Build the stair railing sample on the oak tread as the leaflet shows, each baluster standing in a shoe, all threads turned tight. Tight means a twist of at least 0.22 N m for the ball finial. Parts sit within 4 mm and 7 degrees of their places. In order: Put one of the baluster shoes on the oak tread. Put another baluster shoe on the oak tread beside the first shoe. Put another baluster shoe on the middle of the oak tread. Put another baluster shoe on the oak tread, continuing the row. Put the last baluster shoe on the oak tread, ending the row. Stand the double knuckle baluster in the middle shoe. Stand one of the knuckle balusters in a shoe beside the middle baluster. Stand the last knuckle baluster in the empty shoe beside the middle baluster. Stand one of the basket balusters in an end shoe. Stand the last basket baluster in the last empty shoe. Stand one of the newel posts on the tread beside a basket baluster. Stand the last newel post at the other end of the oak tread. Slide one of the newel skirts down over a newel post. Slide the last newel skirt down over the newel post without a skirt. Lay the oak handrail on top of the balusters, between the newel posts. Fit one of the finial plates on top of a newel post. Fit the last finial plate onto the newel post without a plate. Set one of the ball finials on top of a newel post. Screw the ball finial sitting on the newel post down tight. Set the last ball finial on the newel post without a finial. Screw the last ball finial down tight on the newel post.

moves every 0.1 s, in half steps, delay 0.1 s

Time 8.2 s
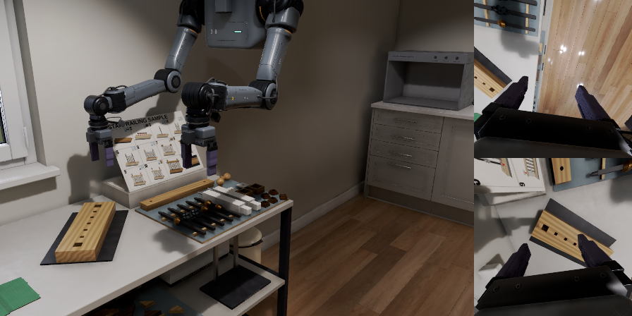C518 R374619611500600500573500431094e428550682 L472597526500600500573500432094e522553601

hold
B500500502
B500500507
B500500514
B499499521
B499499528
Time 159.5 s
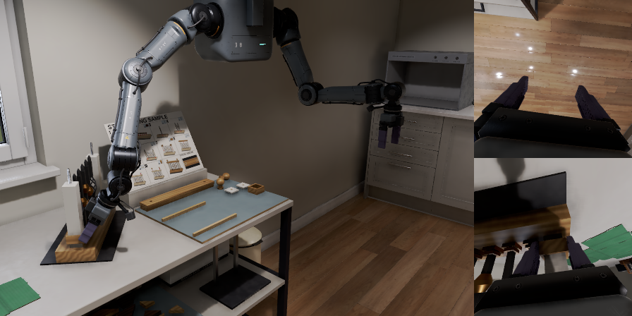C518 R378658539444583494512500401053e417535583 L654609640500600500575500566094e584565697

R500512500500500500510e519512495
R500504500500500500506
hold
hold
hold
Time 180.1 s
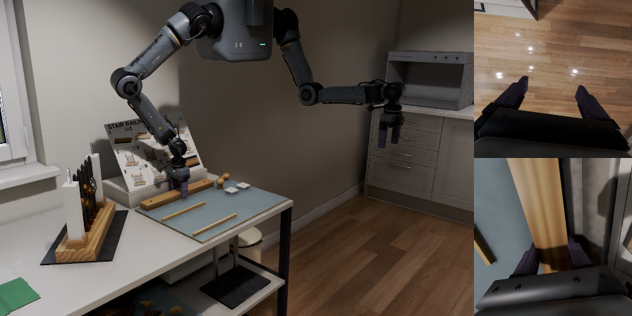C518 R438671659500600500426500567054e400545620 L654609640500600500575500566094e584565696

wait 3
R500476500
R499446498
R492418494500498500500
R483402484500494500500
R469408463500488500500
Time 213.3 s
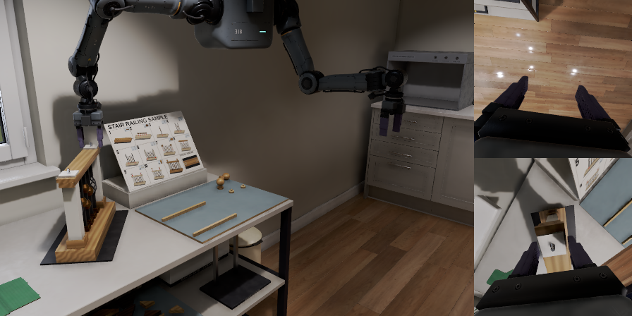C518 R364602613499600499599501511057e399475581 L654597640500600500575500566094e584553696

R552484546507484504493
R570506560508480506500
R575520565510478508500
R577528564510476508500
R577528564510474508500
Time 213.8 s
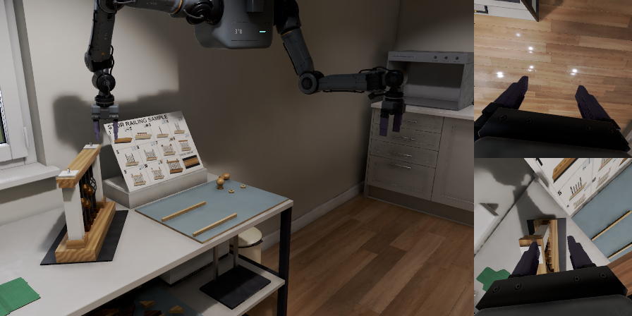C518 R378599625494600505597504525050e402471579 L654597640500600500575500566094e584553696

R577530564508474508500
R577530564508472506500
R577530562508470506500
R574532561508470506500
R577534562507470504500
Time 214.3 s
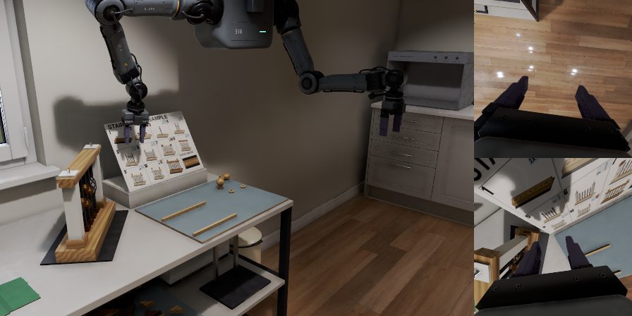C518 R400607643485598510586508550050e397482585 L654597640500600500575500566094e584553696

R577534562505468505500
R574534561505466505500
R574536561505466503500
R574536559505466503500
R574536559505466503500
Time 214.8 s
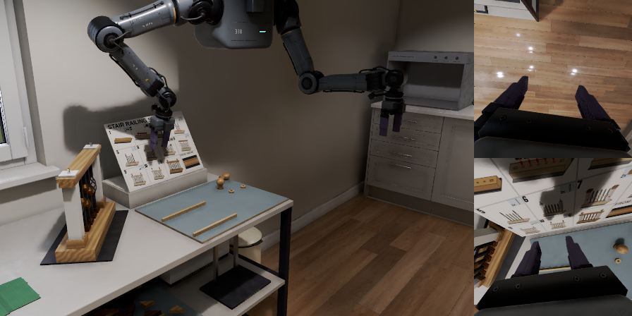C518 R420617659478597510566507575050e392505600 L654597640500600500575500566094e584553696

R573536555504464501500
R568536554504464501500
R568536552502464501500
R567536550502464501500
R567536548502464499500
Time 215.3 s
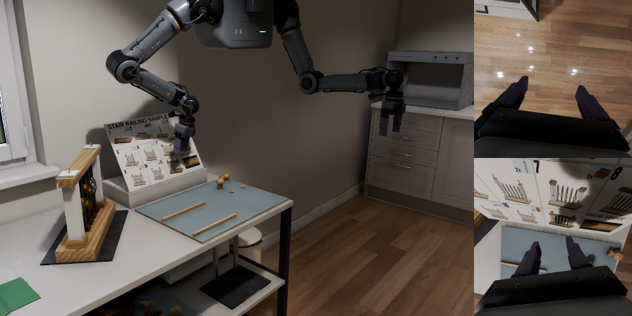C518 R440627675474596506537505593050e402533615 L654597640500600500575500566094e584553696

R562536548502464499500
R562536548504464499500
R560534548504464499500
R557534545504464499500
R559534542501464498500
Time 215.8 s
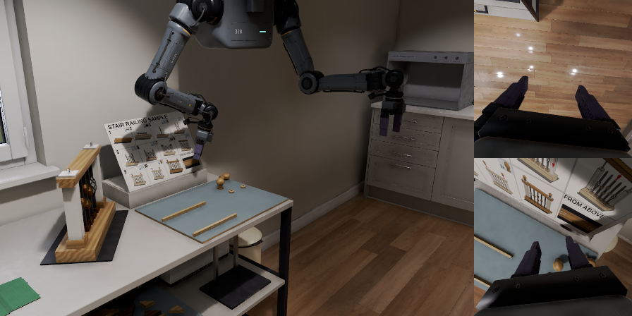C518 R457637688474597499503502600050e423552624 L654597640500600500575500566094e584553696

R557534543501466498500
R557536543503466497500
R555534543503464497500
R555534543503464497500
R557534543503464497500
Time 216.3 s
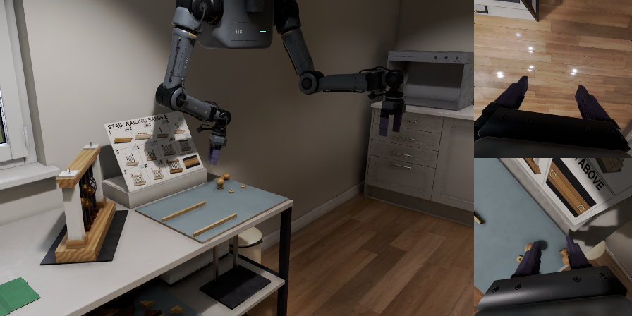C518 R473647700478597492469501595050e440559636 L654597640500600500575500566094e584553696

R553534542503466497500
R544528534503472497500
R533520524501478498500
R520512513502486499500
R510506508502494499500
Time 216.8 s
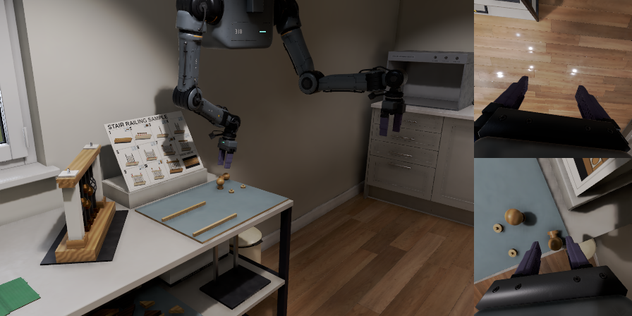C518 R487656710483598488442500581050e454561649 L654597640500600500575500566094e584553696

R503502503
hold
R500500500
hold
R499502498
R500516500
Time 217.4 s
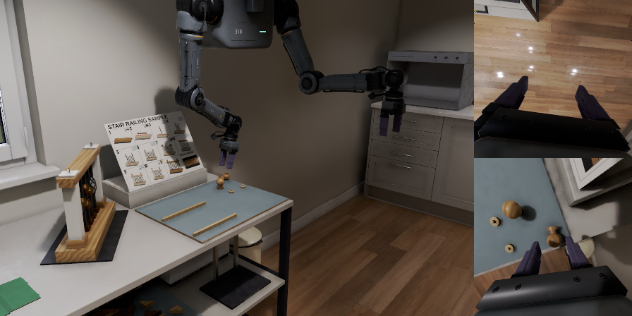C518 R488656710484598488441500581050e454561649 L654597640500600500575500566094e584553696

R498532501
R498544501
R500552500
R500546500
R500532500
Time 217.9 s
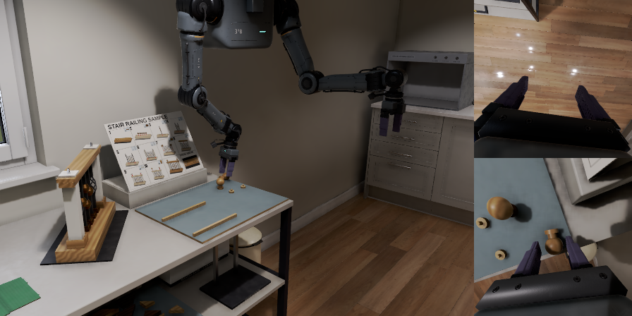C518 R488668710484598488441500581050e457561656 L654597640500600500575500566094e584553696

R498518499
R500506500
hold
R500500500498500501476
hold
